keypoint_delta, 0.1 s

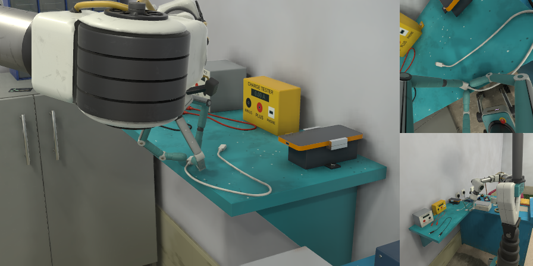R -12 379 963, 29 89 36, -55 46 -70, 18, tips 0 -15 167, 13 8 168, -13 8 168. Camera 375, 0 31 95, 100 1 0

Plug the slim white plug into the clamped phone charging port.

R500502501503498502498502496t500500501i500500500m500500500
